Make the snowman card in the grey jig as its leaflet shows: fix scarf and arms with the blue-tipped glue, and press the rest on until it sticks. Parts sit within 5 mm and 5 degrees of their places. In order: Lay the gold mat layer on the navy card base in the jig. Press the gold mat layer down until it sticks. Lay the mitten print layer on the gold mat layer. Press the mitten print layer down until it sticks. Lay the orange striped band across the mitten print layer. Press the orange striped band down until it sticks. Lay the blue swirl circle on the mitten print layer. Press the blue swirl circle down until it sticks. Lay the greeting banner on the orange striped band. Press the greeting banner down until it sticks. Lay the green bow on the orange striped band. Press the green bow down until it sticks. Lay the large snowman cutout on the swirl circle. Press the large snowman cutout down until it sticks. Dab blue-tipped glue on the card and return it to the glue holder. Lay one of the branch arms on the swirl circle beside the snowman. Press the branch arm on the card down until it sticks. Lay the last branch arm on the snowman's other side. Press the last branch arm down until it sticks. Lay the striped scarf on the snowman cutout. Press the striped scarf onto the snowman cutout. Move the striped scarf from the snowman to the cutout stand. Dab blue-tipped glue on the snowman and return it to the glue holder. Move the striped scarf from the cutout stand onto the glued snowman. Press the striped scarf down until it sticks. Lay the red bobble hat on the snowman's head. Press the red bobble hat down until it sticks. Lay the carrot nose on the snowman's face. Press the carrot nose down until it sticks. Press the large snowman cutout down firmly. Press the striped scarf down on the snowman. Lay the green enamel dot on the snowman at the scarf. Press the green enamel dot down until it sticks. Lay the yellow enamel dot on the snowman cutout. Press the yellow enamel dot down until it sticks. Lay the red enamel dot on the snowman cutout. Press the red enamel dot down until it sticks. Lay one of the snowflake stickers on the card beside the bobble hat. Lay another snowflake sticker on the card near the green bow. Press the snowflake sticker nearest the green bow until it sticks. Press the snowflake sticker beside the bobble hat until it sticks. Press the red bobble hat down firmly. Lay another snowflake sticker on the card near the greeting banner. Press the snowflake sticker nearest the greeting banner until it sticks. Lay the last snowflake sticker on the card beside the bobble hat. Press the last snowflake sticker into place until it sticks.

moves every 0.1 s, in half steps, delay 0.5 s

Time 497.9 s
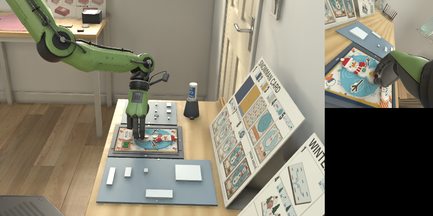C527 R487650510499600500487500401017t515531625i524563625m507562625r490540565e428576506

R485490513505488495500
R490492510503492497500
hold
R499500504
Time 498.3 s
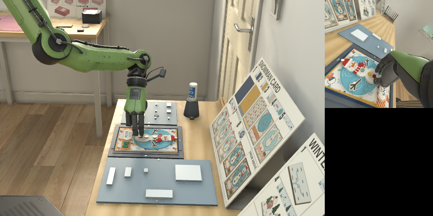C527 R486647511502600501492501400017t515531625i523563625m507562625r490540566e425577502

hold
hold
hold
R506514499502500500500
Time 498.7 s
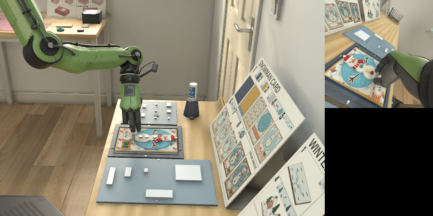C527 R483645513506600504500504400017t515531625i523563625m507563625r490540566e421578498

R513528499502502502500
R510530500502502502500
R504520501502502502500
R500510500
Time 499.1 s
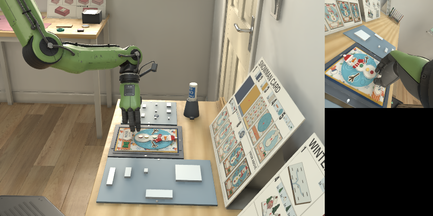C527 R483645514505600504500504400017t515531625i523563625m507563625r490540566e420578498

Ri501500500
hold
hold
Ri501502501
